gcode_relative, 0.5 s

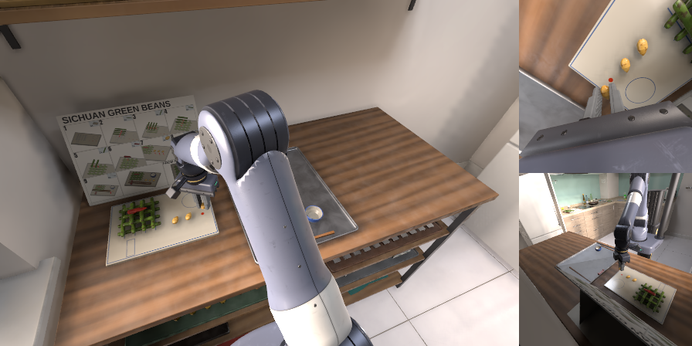R 537 150 63, -1 -1 -100, 51 86 -2, 16. Base. Camera 19 130 674, 68 -22 -70, -30 -95 0

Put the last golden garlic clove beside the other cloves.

G91 G1 X1.0 Y10.1 Z-5.1 A0.1 B-0.2 C2.1 S10.6
